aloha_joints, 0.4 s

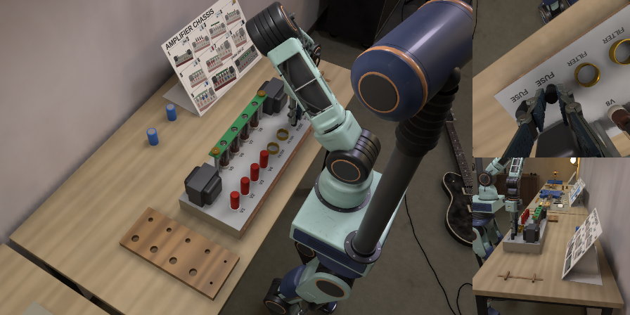R joints -2 42 -59 126 55 45 104, 296 -278 932, 1 0 -100, 31 95 1, 20. Torso joints 416. Base. Camera -76 718 2040, 32 -52 -79, -85 -52 0
[-0.037, 0.726, -1.025, 2.193, 0.961, 0.779, 1.810, 0.15, 0.416, 0.000, 0.000, 0.000]

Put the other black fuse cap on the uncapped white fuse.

[-0.123, 0.850, -1.163, 2.191, 1.107, 0.907, 2.567, 0.07, 0.415, 0.000, 0.000, 0.000]
